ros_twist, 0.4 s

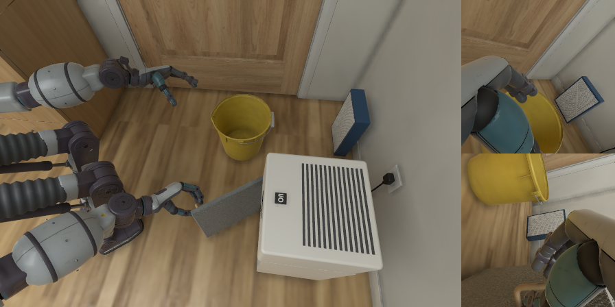R 344 -306 306, 38 -57 -73, 90 40 15, 30, tips 21 33 153, 30 83 155, 6 83 155. L 556 26 493, 33 -83 -44, -88 -44 17, 119, tips 21 13 152, 30 -130 154, 6 -130 154. Camera 317 -631 1172, 27 42 -87, 79 -61 -4

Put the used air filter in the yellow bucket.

right_twist: {linear: {x: -0.119, y: -0.004, z: 0.012}, angular: {x: 0.21, y: -0.15, z: 0.37}}
right_gripper: {position: 0.031}
right_thumb: {thumb_x: 0.000, thumb_y: 0.000, thumb_z: 0.000}
right_index: {index_x: 0.000, index_y: 0.000, index_z: 0.000}
right_middle: {middle_x: 0.000, middle_y: 0.000, middle_z: 0.000}
left_twist: {linear: {x: 0.000, y: 0.000, z: 0.000}, angular: {x: 0.00, y: 0.00, z: 0.00}}
left_gripper: {position: 0.119}
left_thumb: {thumb_x: 0.000, thumb_y: 0.000, thumb_z: 0.000}
left_index: {index_x: 0.000, index_y: 0.000, index_z: 0.000}
left_middle: {middle_x: 0.000, middle_y: 0.000, middle_z: 0.000}
